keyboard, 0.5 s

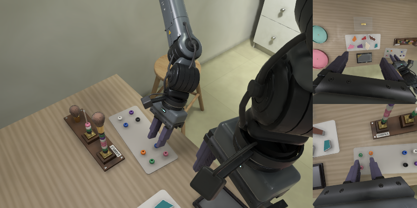R 3 681 524, -33 91 -26, -62 0 78, 30. L 96 384 196, -16 98 5, -44 -12 89, 94. Base. Camera 759, 0 71 70, 100 0 0

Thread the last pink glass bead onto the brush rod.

R> d24 f28 s8
